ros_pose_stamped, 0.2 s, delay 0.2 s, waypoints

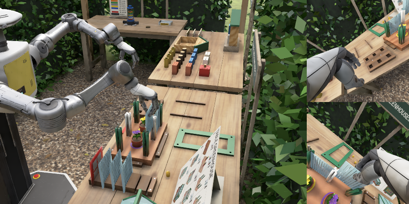R 773 -75 233, 6 0 -100, 100 -3 5, 0, tips 17 42 134, 25 58 135, 7 58 135, -11 56 131. L 560 440 240, 1 -1 -100, -100 9 -1, 42, tips 14 -22 134, 25 -80 135, 6 -80 135, -11 -80 132. Base. Camera 976 -1226 926, -14 86 -48, 99 15 -1
right_pose: {position: {x: 0.7734, y: -0.0751, z: 0.2329}, orientation: {x: 0.717, y: 0.697, z: 0.020, w: 0.018}}
right_gripper: {position: 0.0000}
right_thumb: {thumb_x: 0.0172, thumb_y: 0.0421, thumb_z: 0.1338}
right_index: {index_x: 0.0252, index_y: 0.0581, index_z: 0.1352}
right_middle: {middle_x: 0.0069, middle_y: 0.0575, middle_z: 0.1346}
right_ring: {ring_x: -0.0109, ring_y: 0.0561, ring_z: 0.1310}
left_pose: {position: {x: 0.5602, y: 0.4403, z: 0.2399}, orientation: {x: 0.674, y: -0.739, z: 0.005, w: 0.001}}
left_gripper: {position: 0.0420}
left_thumb: {thumb_x: 0.0138, thumb_y: -0.0215, thumb_z: 0.1339}
left_index: {index_x: 0.0245, index_y: -0.0798, index_z: 0.1352}
left_middle: {middle_x: 0.0061, middle_y: -0.0796, middle_z: 0.1355}
left_ring: {ring_x: -0.0111, ring_y: -0.0801, ring_z: 0.1318}
base: {forward: 0.0000, left: 0.0000, turn_left: 0.000}

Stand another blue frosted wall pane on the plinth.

right_pose: {position: {x: 0.7736, y: -0.0756, z: 0.1848}, orientation: {x: 0.717, y: 0.697, z: 0.019, w: 0.021}}
right_thumb: {thumb_x: 0.0152, thumb_y: 0.0541, thumb_z: 0.1298}
right_index: {index_x: 0.0239, index_y: 0.0507, index_z: 0.1321}
right_middle: {middle_x: 0.0065, middle_y: 0.0546, middle_z: 0.1331}
right_ring: {ring_x: -0.0108, ring_y: 0.0542, ring_z: 0.1302}
left_pose: {position: {x: 0.5599, y: 0.4399, z: 0.2401}, orientation: {x: 0.674, y: -0.739, z: 0.005, w: 0.000}}
left_thumb: {thumb_x: 0.0137, thumb_y: -0.0216, thumb_z: 0.1338}
left_index: {index_x: 0.0255, index_y: -0.0791, index_z: 0.1352}
left_middle: {middle_x: 0.0071, middle_y: -0.0798, middle_z: 0.1354}
base: {forward: -0.0001, left: 0.0000, turn_left: 0.000}
